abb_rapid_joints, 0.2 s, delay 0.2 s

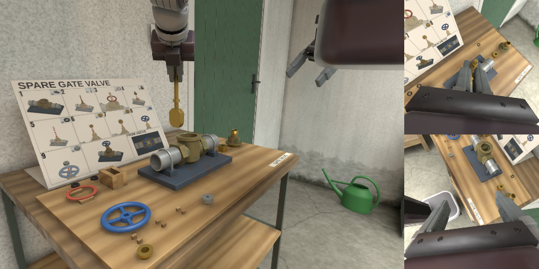R joints 58 16 34 131 64 43 -17, 259 -249 286, 36 58 -73, 92 -32 20, 94. L joints -5 29 26 109 122 36 18, 500 40 285, 48 -54 -70, -75 -66 0, 11. Torso joints 868. Base. Camera 46 492 297, 60 -75 -26, -78 -63 2
T_ROB_R: MoveAbsJ [58.1,15.6,33.7,130.6,64.1,43.0,-17.2], vmax, fine, tool0;
T_ROB_R: g_MoveTo 94.0;
T_ROB_L: MoveAbsJ [-4.7,29.3,25.7,109.5,122.1,36.1,18.0], vmax, fine, tool0;
T_ROB_L: g_MoveTo 11.3;
Set_torso [867.6];
Set_base [0.0,0.0,0.0];

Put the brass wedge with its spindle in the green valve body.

T_ROB_R: MoveAbsJ [58.1,15.6,33.8,130.6,64.2,43.0,-17.4], vmax, fine, tool0;
T_ROB_L: MoveAbsJ [-10.7,30.1,26.4,110.8,131.8,36.9,13.1], vmax, fine, tool0;
T_ROB_L: g_MoveTo 0.0;
